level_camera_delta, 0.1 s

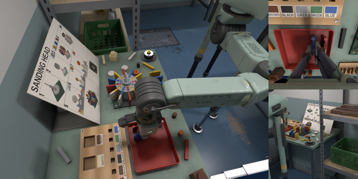R 36 536 204, 0 100 0, -19 0 98, 7. Base. Camera 1392, 0 79 61, 100 0 0

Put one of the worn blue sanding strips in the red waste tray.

R500500500500500500515 B500500500
